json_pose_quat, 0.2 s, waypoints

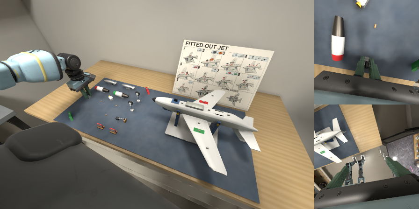R 421 -304 363, 0 0 -100, 0 -100 0, 110. L 454 642 24, 0 -1 -100, -99 -12 0, 13. Base. Head 29 46. Camera 191 39 492, 61 33 -72, 48 -88 0
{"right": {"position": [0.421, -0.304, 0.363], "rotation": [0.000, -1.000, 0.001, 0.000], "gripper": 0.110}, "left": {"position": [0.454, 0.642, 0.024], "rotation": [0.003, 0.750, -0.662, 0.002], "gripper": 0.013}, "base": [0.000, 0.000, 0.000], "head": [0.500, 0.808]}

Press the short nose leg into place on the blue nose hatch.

{"right": {"rotation": [0.000, -1.000, 0.000, 0.000]}, "left": {"position": [0.455, 0.642, 0.032], "rotation": [0.001, 0.750, -0.661, -0.001], "gripper": 0.000}, "head": [0.499, 0.806]}
